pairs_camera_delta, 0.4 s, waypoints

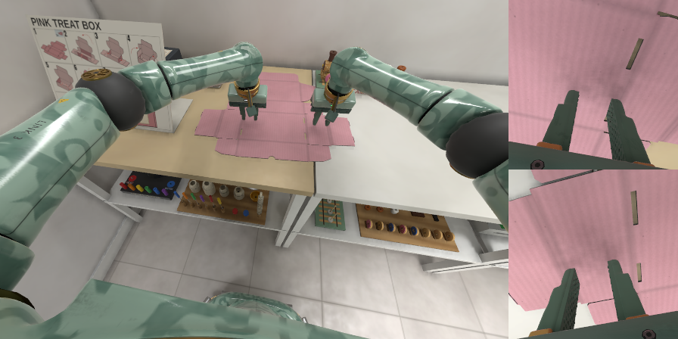R 226 -162 618, 3 35 93, -100 -8 6, 30. L -16 -184 634, 3 34 94, -100 -7 5, 30. Base. Head 10 55. Camera 1231, 0 -57 -82

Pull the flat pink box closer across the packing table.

R: position x=+0 y=+11 z=+17 rotation rx=+0.6 ry=+0.1 rz=-0.1 | L: position x=+0 y=+11 z=+17 rotation rx=+0.6 ry=+0.1 rz=-0.1 | base forward=+0 left=+0 turn_left=+0.0
